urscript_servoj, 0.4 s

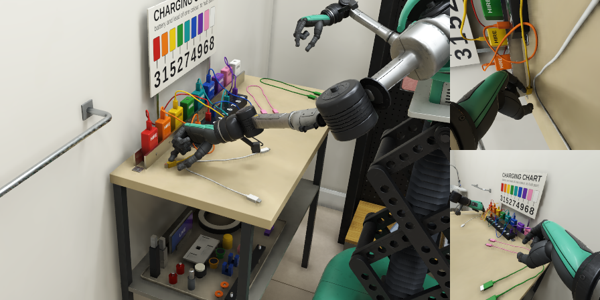R joints 8 30 21 95 90 -82 -36, 461 -304 163, 6 62 -78, 79 45 42, 12, tips 15 28 124, 15 66 126, 7 43 74, -10 40 66, -21 39 60. L joints 50 56 -79 89 -9 -43 33, 587 358 23, 44 65 -61, -84 55 -2, 16, tips 15 -26 124, 14 -71 125, 6 -44 75, -10 -40 66, -21 -39 59. Torso joints 309. Base. Camera 20 1405 744, 33 -80 -50, -91 -40 4
servoj([0.1384, 0.5152, 0.3738, 1.6542, 1.5784, -1.4248, -0.6340]) # right
rq_move(224) # right
set_thumb([0.015, 0.028, 0.124]) # right
set_index([0.015, 0.066, 0.126]) # right
set_middle([0.007, 0.043, 0.074]) # right
set_ring([-0.010, 0.040, 0.066]) # right
set_little([-0.021, 0.039, 0.060]) # right
servoj([0.8673, 0.9743, -1.3719, 1.5503, -0.1609, -0.7553, 0.5840]) # left
rq_move(212) # left
set_thumb([0.015, -0.026, 0.124]) # left
set_index([0.014, -0.071, 0.125]) # left
set_middle([0.006, -0.044, 0.075]) # left
set_ring([-0.010, -0.040, 0.066]) # left
set_little([-0.021, -0.039, 0.059]) # left
set_torso([0.309])
set_base([0.000, 0.000, 0.0000])

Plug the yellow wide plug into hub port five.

servoj([0.1403, 0.5157, 0.3720, 1.6551, 1.5771, -1.4240, -0.6316]) # right
rq_move(223) # right
set_middle([0.007, 0.044, 0.074]) # right
servoj([0.8726, 0.9776, -1.3771, 1.5503, -0.1358, -0.7546, 0.5652]) # left
rq_move(227) # left
set_index([0.017, -0.058, 0.123]) # left
set_middle([0.006, -0.043, 0.074]) # left
